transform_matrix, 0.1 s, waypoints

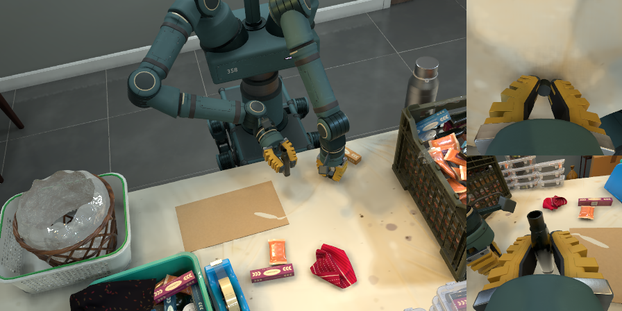R 603 -55 93, 94 24 -25, 24 -97 0, 15. L 610 80 16, 0 0 -100, -71 -71 0, 13. Camera 1559 -279 1164, -69 6 -72, 20 97 -12
right matrix: 0.238 0.244 0.940 0.603 0.058 -0.970 0.237 -0.055 0.969 -0.002 -0.245 0.093; gripper: 0.015
left matrix: 0.708 -0.706 -0.003 0.610 -0.706 -0.708 -0.001 0.080 -0.002 0.003 -1.000 0.016; gripper: 0.013

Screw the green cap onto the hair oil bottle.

right matrix: 0.238 0.250 0.939 0.603 0.060 -0.968 0.243 -0.055 0.969 -0.002 -0.245 0.093; gripper: 0.006
left matrix: 0.707 -0.707 -0.002 0.610 -0.707 -0.707 -0.002 0.077 0.000 0.003 -1.000 0.043; gripper: 0.004
